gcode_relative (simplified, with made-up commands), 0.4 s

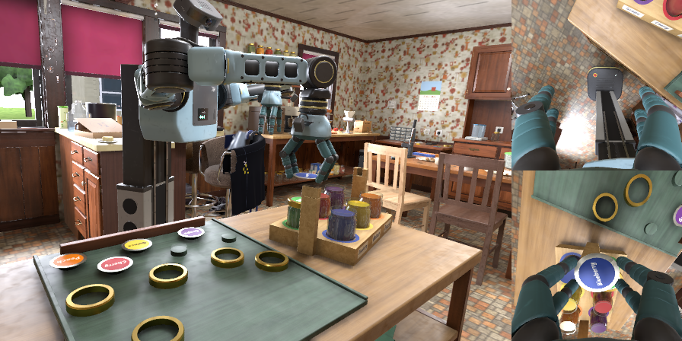R 507 -312 194, -1 0 -100, -98 21 1, 52, tips 18 -34 131, 19 34 131, -19 35 131, -19 -34 131. L 320 102 258, 0 0 -100, 0 -100 0, 112, tips 19 66 131, 19 -66 131, -19 -66 131, -19 66 131. Base. Camera 587 -1066 340, -25 95 -19, 96 27 5

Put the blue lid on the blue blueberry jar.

T1 G91 G1 X63.4 Y31.3 Z-16.0 A0.2 B-0.1 C9.2 S50.2
T2 G91 G1 X0.1 Y0.3 Z-0.1
